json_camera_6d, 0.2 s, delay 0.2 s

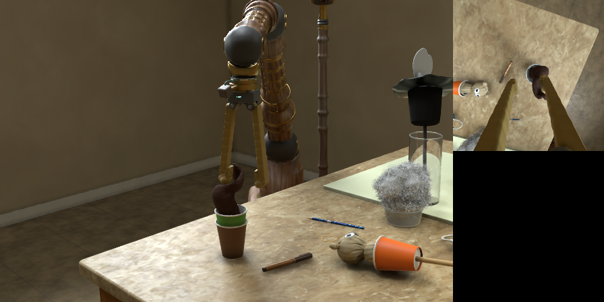R 42 65 1537, 0 98 21, -91 -9 40, 70. Camera 669, -4 -96 -26
{"arm": {"position": [0.042, 0.065, 1.537], "rotation": [-0.406, 0.197, -0.892, -0.914, -0.085, 0.397], "gripper": 0.070}}

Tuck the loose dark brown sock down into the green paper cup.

{"arm": {"position": [0.042, 0.064, 1.537], "rotation": [-0.399, 0.197, -0.895, -0.917, -0.069, 0.394], "gripper": 0.030}}
